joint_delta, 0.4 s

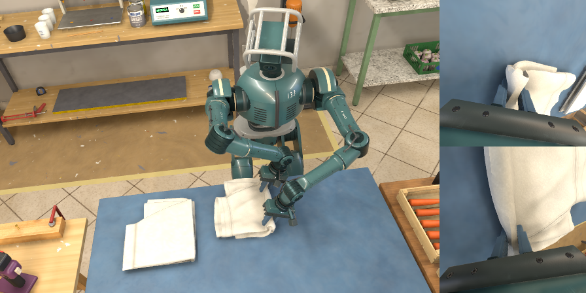R joints 105 7 -122 115 -84 77 -79, 319 -75 18, 2 -35 -94, 1 -94 35, 18. L joints 85 9 -101 76 -81 55 64, 484 -93 19, 0 -41 -91, 0 -91 41, 20. Torso joints 333. Base. Camera 1273 -287 1289, -70 3 -72, 10 99 -6

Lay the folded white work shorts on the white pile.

R492457488463529546494490 L463535528517509443457487 B500500500
